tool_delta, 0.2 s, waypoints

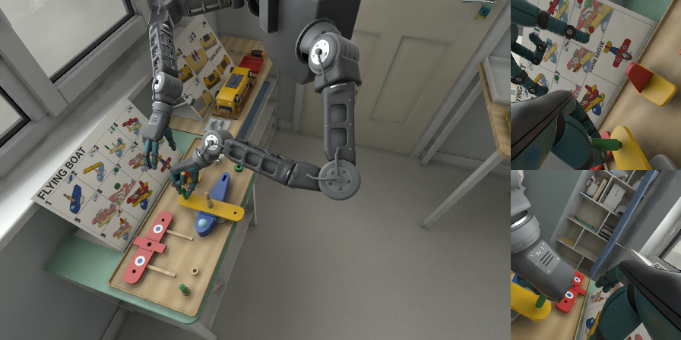R -318 700 576, -3 94 -33, -33 -32 -89, 96, tips 15 -12 123, 23 106 124, 6 106 125, -10 41 66. L -255 773 486, -17 83 -53, 96 2 -28, 5, tips 16 -32 124, 16 -59 126, 6 -45 63, -10 -43 56. Base. Camera 867, -2 81 59, 100 3 0

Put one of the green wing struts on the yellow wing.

Rt500500500i499500500m500500500r500500500 L503500504500500500495t501489497i502512496m500500500r500500500 B500500500
